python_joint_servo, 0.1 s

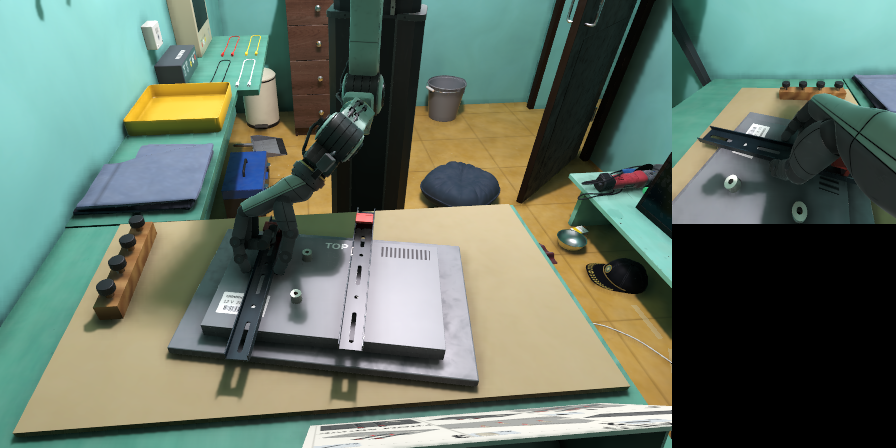R joints -1 0 105 -37 -69 100, 625 -97 74, 61 7 -79, 11 -99 0, 23, tips 20 27 148, 20 86 150, 8 52 89, -13 48 80. Torso joints 684. Base. Camera 1128 142 595, -76 -16 -62, -20 98 -1
arm.servo_j([-0.022, 0.000, 1.836, -0.638, -1.209, 1.746])
arm.gripper.move(0.023)
arm.move_thumb(0.020, 0.027, 0.148)
arm.move_index(0.020, 0.086, 0.150)
arm.move_middle(0.008, 0.052, 0.089)
arm.move_ring(-0.013, 0.048, 0.080)
torso.move(0.684)
base.move(0.000, 0.000, 0.000)

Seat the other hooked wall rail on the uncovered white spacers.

arm.servo_j([-0.022, 0.000, 1.830, -0.640, -1.205, 1.750])
arm.gripper.move(0.018)
arm.move_thumb(0.020, 0.031, 0.148)
arm.move_index(0.020, 0.083, 0.150)
arm.move_middle(0.008, 0.052, 0.090)
